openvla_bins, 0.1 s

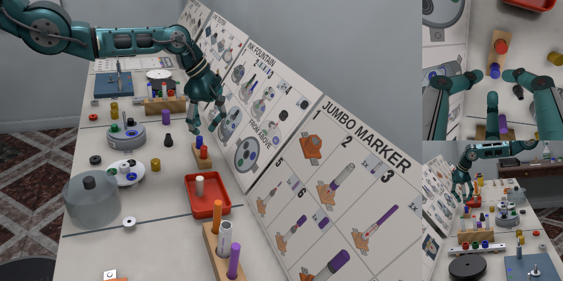R -25 -40 831, -4 83 55, -100 -7 2, 34, tips 0 -25 153, 22 13 152, -22 13 152. Camera 1361, 4 -83 -55

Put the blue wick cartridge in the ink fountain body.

127 133 132 128 128 128 59 128 128 128 128 128 128 128 128 128
